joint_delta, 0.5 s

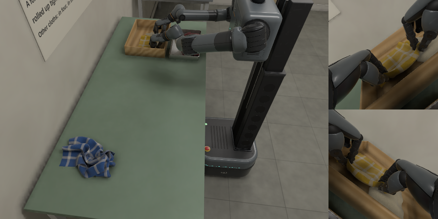R joints -9 48 0 108 48 -42 7, 551 -407 52, 23 13 -96, 97 8 24, 0, tips 17 36 125, 24 50 125, 6 52 124, -14 43 56. L joints 74 -4 -99 62 20 -57 108, 561 -272 42, 22 -15 -96, -95 19 -24, 0, tips 16 -34 124, 24 -49 124, 6 -51 125, -14 -43 56. Torso joints 668. Base. Camera 391 1151 963, 5 -68 -73, -100 -8 1

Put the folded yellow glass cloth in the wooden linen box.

R487505509515503497502522t500489499i502518500m500517501r500497507 L501508505523497485502521t501509499i502481500m500484500r500503507 B500500500
